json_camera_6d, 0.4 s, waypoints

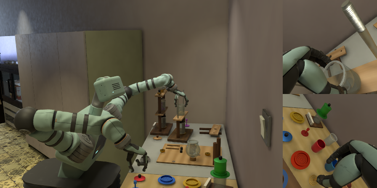R -12 284 1124, 3 98 21, 100 -4 5, 19, tips 13 18 104, 13 61 105, 5 37 62. L 267 76 2004, 2 98 19, -100 3 -5, 51, tips 13 -6 105, 18 -69 106, 3 -69 106. Base. Camera 697, -3 -98 -20
{"right": {"position": [-0.012, 0.284, 1.124], "rotation": [-0.062, -0.211, 0.976, 0.998, -0.038, 0.055], "gripper": 0.019, "thumb": [0.013, 0.018, 0.104], "index": [0.013, 0.061, 0.105], "middle": [0.005, 0.037, 0.062]}, "left": {"position": [0.267, 0.076, 2.004], "rotation": [0.050, 0.192, -0.980, -0.999, 0.030, -0.045], "gripper": 0.051, "thumb": [0.013, -0.006, 0.105], "index": [0.018, -0.069, 0.106], "middle": [0.003, -0.069, 0.106]}, "base": [0.000, 0.000, 0.000]}

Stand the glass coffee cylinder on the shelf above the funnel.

{"right": {"position": [-0.012, 0.284, 1.124], "rotation": [-0.062, -0.211, 0.976, 0.998, -0.039, 0.055], "gripper": 0.019, "thumb": [0.013, 0.018, 0.104], "index": [0.013, 0.061, 0.105], "middle": [0.005, 0.037, 0.062]}, "left": {"position": [0.266, 0.058, 1.999], "rotation": [0.050, 0.192, -0.980, -0.999, 0.030, -0.045], "gripper": 0.057, "thumb": [0.013, -0.003, 0.105], "index": [0.018, -0.073, 0.106], "middle": [0.003, -0.072, 0.106]}, "base": [0.000, 0.000, 0.000]}
